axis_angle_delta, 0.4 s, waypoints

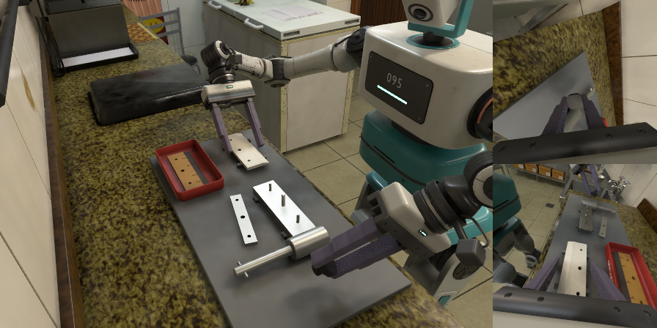R 444 -151 41, -2 74 -67, 99 12 10, 78. L 451 277 70, 67 -31 -67, 67 -12 73, 36. Base. Camera 683 609 543, -25 -78 -58, -94 33 -5

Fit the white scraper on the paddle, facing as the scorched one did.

right position: 0.1 -0.1 0.0; gripper: 3.8
left position: 0.0 0.0 0.0; gripper: 0.0
base: 0.0 0.0 0.0
